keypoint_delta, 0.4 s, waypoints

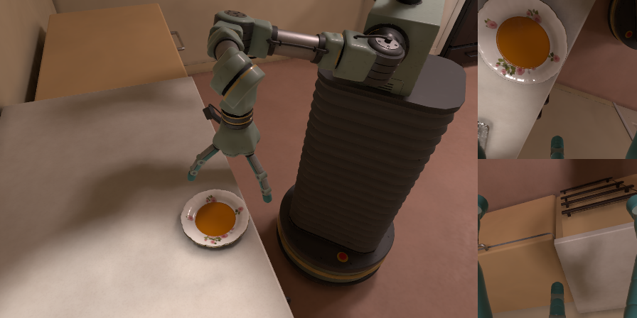R 72 349 1106, 0 100 0, -45 0 -89, 142, tips 0 -82 147, 71 41 147, -71 41 147. L 1 545 494, 0 100 0, 33 0 94, 142, tips 0 98 136, 85 -49 137, -84 -49 136. Camera 1586, 1 71 70, 100 -1 0

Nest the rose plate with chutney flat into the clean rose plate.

done
